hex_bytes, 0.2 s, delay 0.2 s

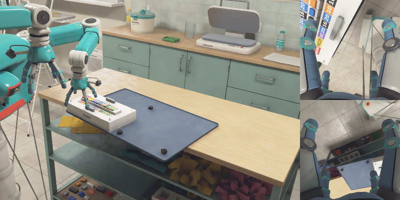R -334 389 992, 0 100 0, 26 0 97, 126, tips 0 -73 123, 72 0 123, 0 72 123, -72 0 123. L -299 623 1386, -3 98 18, 55 17 -82, 126, tips 0 73 124, 72 0 123, 0 -73 123, -73 0 123. Base. Camera 756, 1 40 91, 100 -4 0

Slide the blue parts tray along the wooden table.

8008008008008008000008008008008008008008008008008008008007C297B87E7B78B4A0C000800800800800800800800800800800800800800800800
